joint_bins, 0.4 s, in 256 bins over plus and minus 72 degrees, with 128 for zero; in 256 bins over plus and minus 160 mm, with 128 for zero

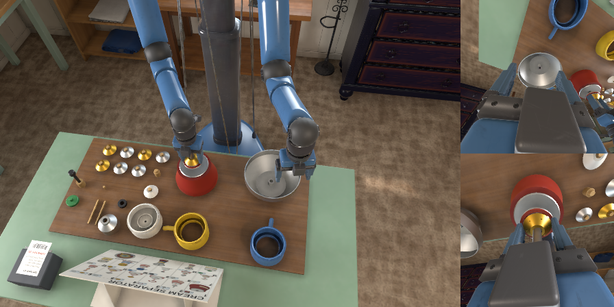R joints -30 11 83 0 -94 30, 449 -2 163, -1 0 -100, 0 -100 0, 57. L joints 18 23 89 0 -112 -3, 541 360 290, 0 0 -100, 24 -97 0, 83. Torso joints 844. Base. Camera 1066 293 1197, -53 -13 -84, -18 98 -4

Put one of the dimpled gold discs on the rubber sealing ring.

128 128 128 128 128 128 189 128 128 128 128 128 128 225 128 128 128 128
